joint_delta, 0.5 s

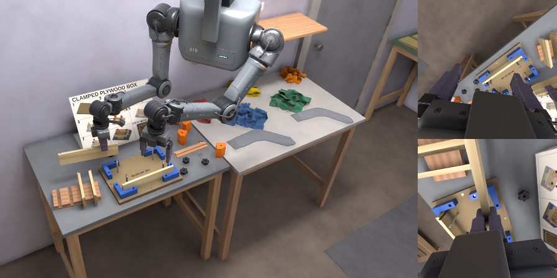R joints -1 -3 23 104 -9 -102 36, 400 -368 176, 1 0 -100, -76 -65 -1, 11. L joints 35 -18 -28 77 6 -115 28, 532 -54 352, 0 0 -100, 0 -100 0, 94. Torso joints 687. Base. Camera 1594 414 1420, -74 -18 -64, -31 95 8

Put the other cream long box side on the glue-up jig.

R500505494498501498506489 L500500501500500501500500 B501518440
